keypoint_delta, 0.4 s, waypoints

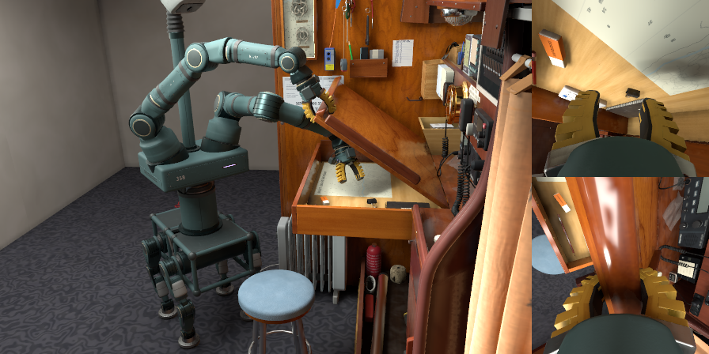R 167 335 1447, 47 88 -11, 85 -48 -19, 37. L 293 640 1657, 19 81 -55, 93 3 36, 53. Camera 1410, -2 35 94, 100 5 0

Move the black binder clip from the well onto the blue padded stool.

R503497499533481493470517507 L555540449501494493509498498
